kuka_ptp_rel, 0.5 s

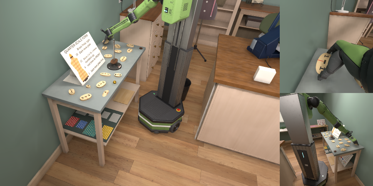R joints 2 43 39 -67 156, 205 -712 812, 14 -48 -86, -93 -37 5, 61, tips 15 -7 124, 15 95 127, 6 43 69, -10 41 61. Torso joints 838. Base. Camera 1427 982 1811, -56 -52 -64, -72 69 6

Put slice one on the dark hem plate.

PTP_REL {A1 -13.17, A2 3.39, A3 16.46, A4 6.52, A5 -3.17}
GRIP(46.1)
SET_middle({middle_x 0.0, middle_y 0.1, middle_z -4.2})
SET_ring({ring_x 0.0, ring_y 1.0, ring_z -3.8})
